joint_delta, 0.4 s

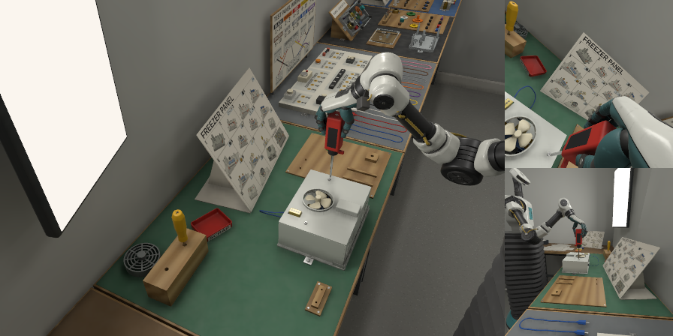R joints 30 32 109 20 -102 17, 505 -411 272, -2 -7 -100, 97 -25 0, 35, tips 12 21 124, 18 71 126, 4 71 126, -12 71 122, -28 67 109. Torso joints 448. Base. Camera 503 530 927, 18 -74 -64, -98 -21 -3

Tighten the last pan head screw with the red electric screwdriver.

R505494497494497495485t504548479i502471489m501483493r500491497l500500500 B500500500
